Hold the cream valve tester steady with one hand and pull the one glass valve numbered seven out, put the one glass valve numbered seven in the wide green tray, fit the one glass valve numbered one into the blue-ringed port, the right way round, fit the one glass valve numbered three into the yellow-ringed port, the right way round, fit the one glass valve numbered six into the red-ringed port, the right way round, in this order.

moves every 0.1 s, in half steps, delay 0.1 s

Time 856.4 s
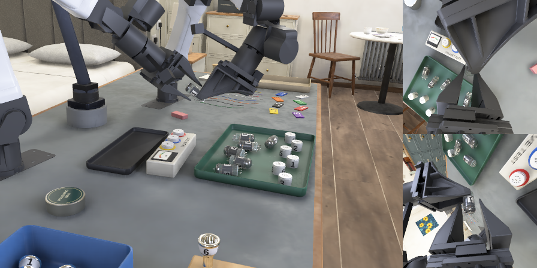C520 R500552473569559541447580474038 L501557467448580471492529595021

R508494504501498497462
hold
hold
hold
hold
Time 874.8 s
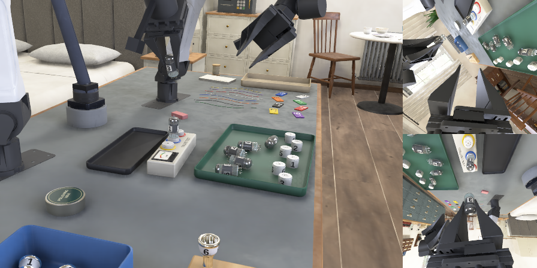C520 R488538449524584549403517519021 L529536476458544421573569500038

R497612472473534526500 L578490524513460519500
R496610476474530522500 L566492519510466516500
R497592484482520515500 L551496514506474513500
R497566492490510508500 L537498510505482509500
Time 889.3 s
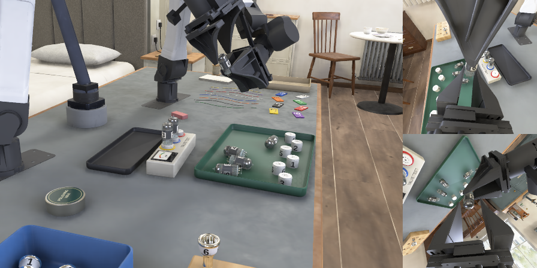C520 R513532465563577503556452568042 L516540462458535417421531553021

L497492503
hold
R502502499501500497500
R506510500502498499500
R509516501
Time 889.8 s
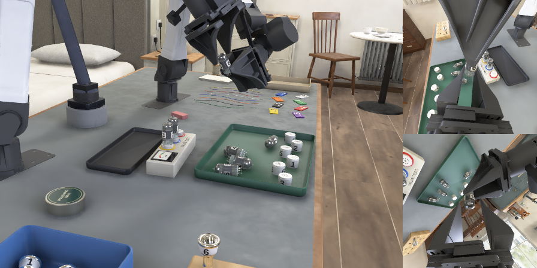C520 R514533465563577502556452567042 L516540462458535417420529553021

R513516500
R510520499
R506518498501500502500
R504516499
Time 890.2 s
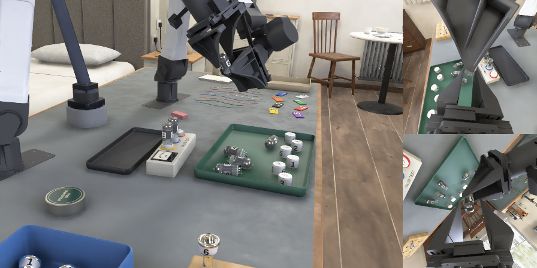C520 R515534465564576504555450567042 L516540462458535417420529553021

hold
hold
R502512499499500503460
R502512499499500503460
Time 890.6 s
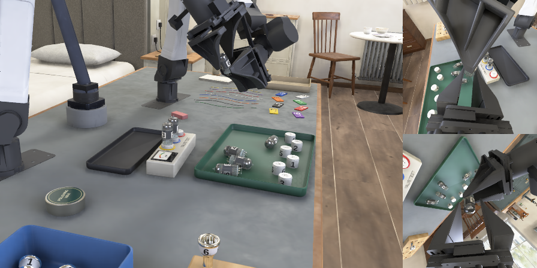C520 R515535465564577504555450567042 L516540462458535417420529553021

R504510499499500503473
hold
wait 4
L497492503498500501521
hold
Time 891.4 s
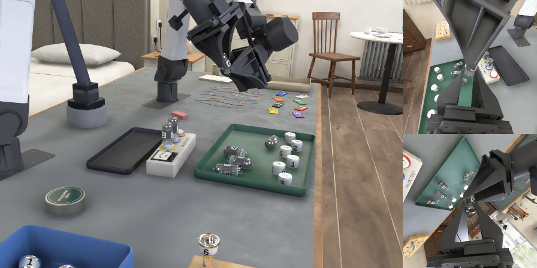C520 R515535465564577504555451567021 L516540462458535417420529553021

hold
hold
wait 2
R503510501 L501486510497500499500
L507478521497500497500
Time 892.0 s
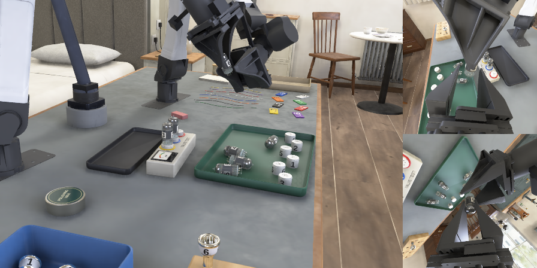C520 R515535465564577504555451567021 L516540463458535416420529553042

L516470533497500484500
R500514500499498503500 L524460540497502472500
R485526499493492511500 L523454541496504457500
R468544498488486519500 L515458537496506451500
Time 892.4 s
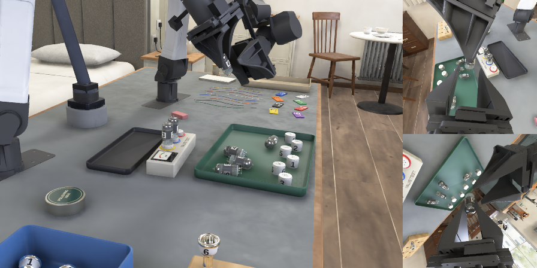C520 R514536465563577504555451568021 L519536469461539417424538553042

R449558494480480528500 L509470533499508449500
R436568492476474534500 L510484530501510449533
R427574491473468539500 L512500530501512449500
R425578490474468541500 L512514530502514451500
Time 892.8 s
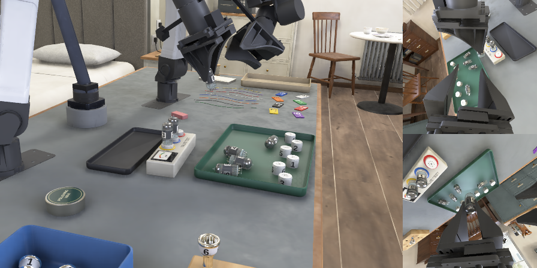C520 R505545463549587501551470580021 L521533475470550419444560557057

R427582489475468538500 L510522528504514456500
R433584491478472535500 L507524525506512462500
R454576495485480524500 L507518519504508469500
R478560499492488513500 L505512515503506478500
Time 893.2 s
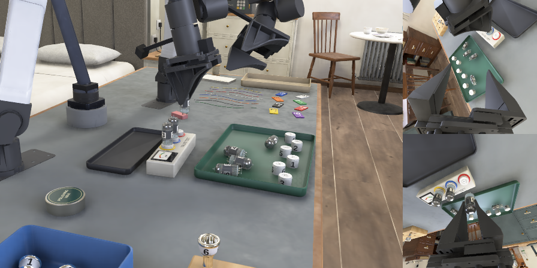C520 R493560462528596495539494592021 L522538480478559423467570563075

R492542501 L501508510
R496528501
R496520501 L498502505501500497500
hold
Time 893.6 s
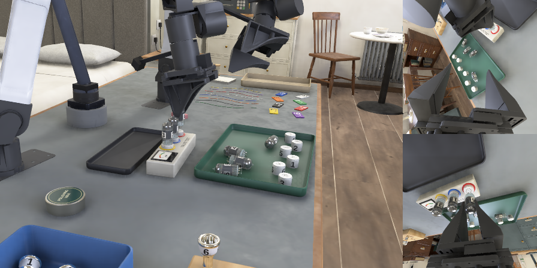C520 R491566461526596494536496593021 L523539481480561423473572564075

L499502504
L499502504
hold
R497514503499494504500
R495518504499492504500
R495518504
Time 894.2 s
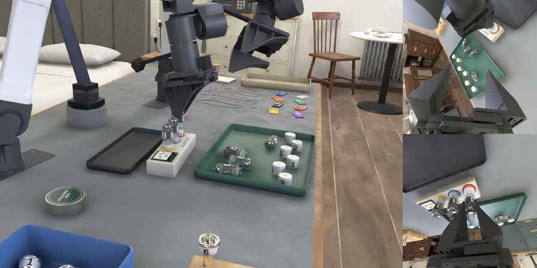C520 R491567461525597494535497594021 L523539481480561423473572564075

R497514503501496502500
R499514503
R499516503
hold
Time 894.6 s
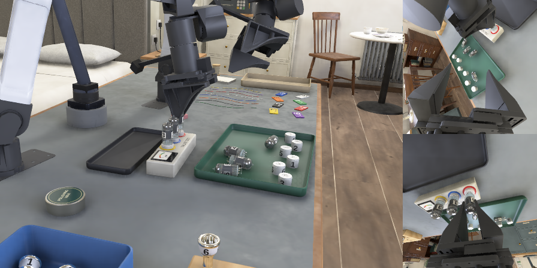C520 R491567461525597494533497594021 L523539481480561423473572564075

hold
R490522497498504505500
R482532491495506510500
R469548483491500518500
R454568476486492526500
R444578473483494531500
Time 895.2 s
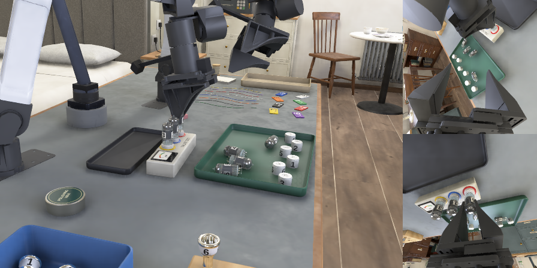C520 R491568461525597494534497594021 L523539481480561423473572564075

R438586467481502536500
R434592462480502539500
R427596462478500541500
R422600459477500544500
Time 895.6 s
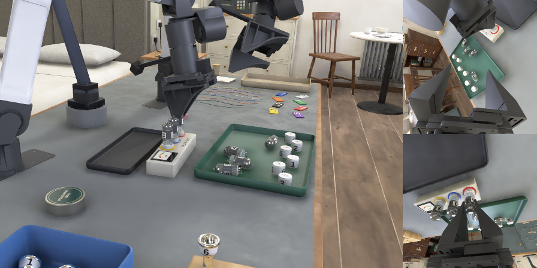C520 R491569461525597494533497594021 L523539481480561423473572564075

R417604457476500546500
R412606454473500550500
R409608451473500550500
R413608450
R419600454476500546500
R440574468480500534500
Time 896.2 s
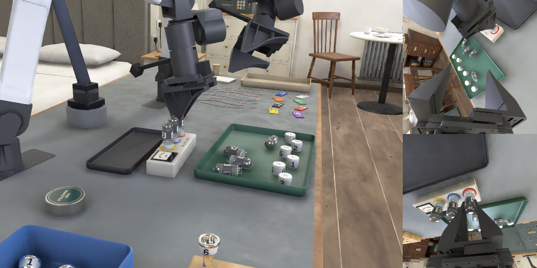C520 R491569461526596494533496594021 L523539481480561423473572564075

R463550479488500521500
R486520490494502508500
R503494501501500497500
R507488502502500495500
hold
R506490504
hold
R505490502
R503494501501500497500
R498498501500500500510
R498498501
R498498501
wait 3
R500482500501500497500
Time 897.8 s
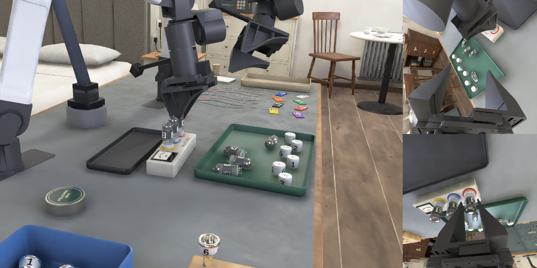C520 R491569461526596494533497594031 L523539481480561423473572564075

R501460502
R498432501503498497500
R497408497502496495500
R478400484504490492500
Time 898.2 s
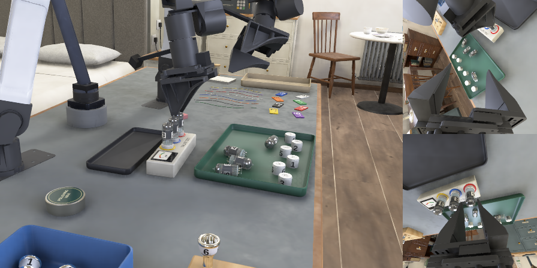C520 R490562461526597495533496594031 L523539481480561423473572564075

R462406469506486492540
R449422463505484490540
R451438462503484490540
R457460468502486493521
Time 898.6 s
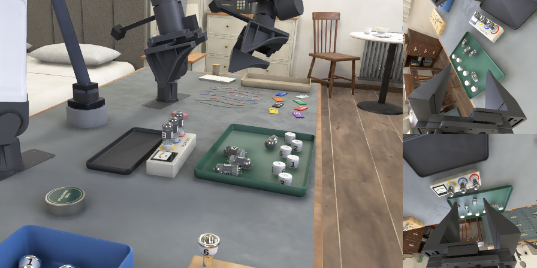C520 R484545456532595500524492597066 L523539481480561423473572564075

R469476477501490496500
R480488486
hold
hold
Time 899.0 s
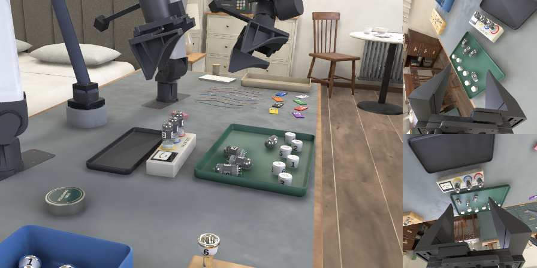C520 R480541452535594502518491598075 L523539481480561423473572564075

hold
hold
hold
hold
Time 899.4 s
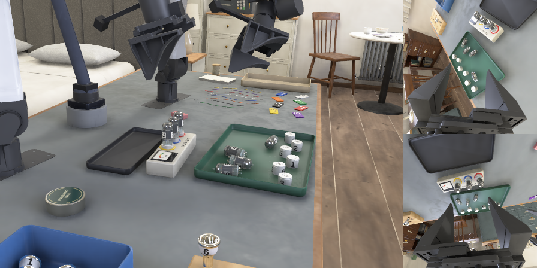C520 R480541452535594502518491598075 L523539481480561423473572564075

hold
hold
hold
hold
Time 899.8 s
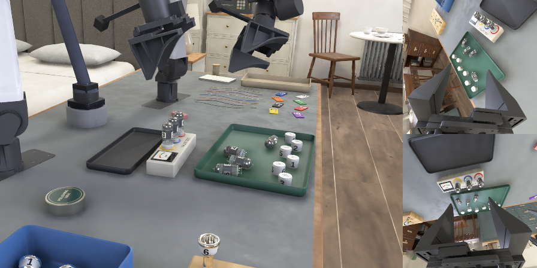C520 R480541452535594502518491598075 L523539481480561423473572564075

done
